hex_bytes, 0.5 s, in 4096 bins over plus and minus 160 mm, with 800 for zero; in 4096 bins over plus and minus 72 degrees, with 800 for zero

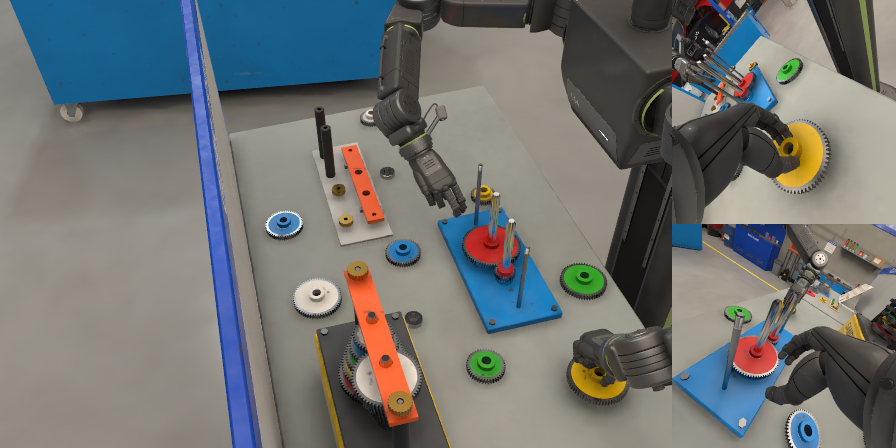R 147 935 1005, 30 95 0, 34 -10 -93, 40, tips 12 13 105, 19 65 105, 5 66 105, -9 34 53, -18 33 47. L 346 1005 661, 0 100 0, 20 0 -98, 21, tips 13 -21 104, 20 -55 105, 6 -56 105, -8 -33 50, -18 -33 46. Base. Camera 1047, -6 70 72, 100 8 0

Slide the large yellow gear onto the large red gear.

8F13646FB8336B49C482880C8008018008008008008008008017FF8137F58008198534A1365800800800EC88008008008008008007FA7F480D8017F67EF7FC7F27E8800800800
